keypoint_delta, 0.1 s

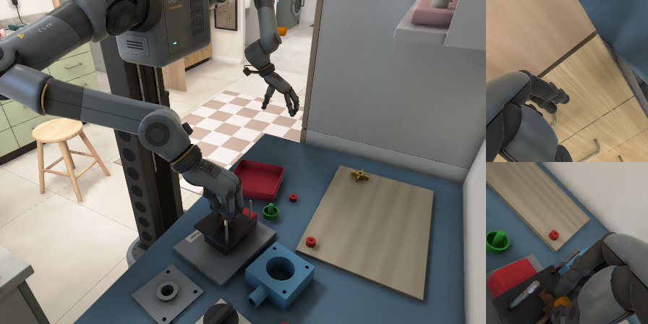R -35 484 530, 6 100 -2, 96 -7 -28, 9, tips 17 32 124, 24 58 125, 6 57 125, -13 40 67. L 138 533 1153, 0 100 0, -90 1 44, 96, tips 17 13 122, 29 -106 123, 6 -107 125, -18 -107 121. Camera 580, 0 56 83, 100 -1 0

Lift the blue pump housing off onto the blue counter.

R500500500508500498491501503t502523492i499492497m500491495r500500498 L500500500
